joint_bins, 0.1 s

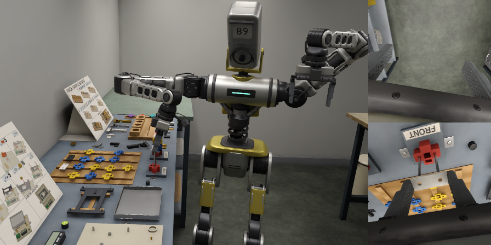R joints 94 74 -95 138 -100 101 -39, 308 -309 115, 6 -27 -96, 98 22 0, 54. L joints -9 136 38 110 -39 92 -139, 326 238 351, 0 0 -100, 0 100 0, 110. Torso joints 427. Base. Camera 1494 40 595, -94 -19 -29, -21 98 4

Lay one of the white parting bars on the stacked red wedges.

126 127 127 128 126 128 129 102 128 128 128 128 128 128 128 255 128 128 128 128
